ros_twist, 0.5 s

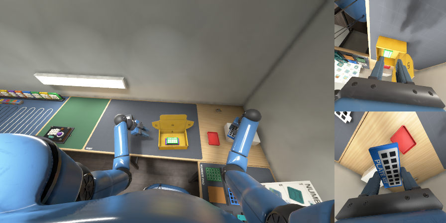R 568 -399 231, 19 -11 -98, 49 87 -1, 57. L 469 227 178, 12 -59 -79, 97 23 -2, 34. Base. Camera 106 12 925, 62 10 -78, 16 -99 0

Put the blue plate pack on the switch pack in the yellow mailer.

right_twist: {linear: {x: 0.000, y: 0.000, z: 0.000}, angular: {x: 0.00, y: 0.00, z: 0.00}}
right_gripper: {position: 0.055}
left_twist: {linear: {x: 0.000, y: 0.000, z: 0.000}, angular: {x: 0.00, y: 0.00, z: 0.00}}
left_gripper: {position: 0.034}
cmd_vel: {linear: {x: -0.004, y: -0.002}, angular: {z: -0.025}}
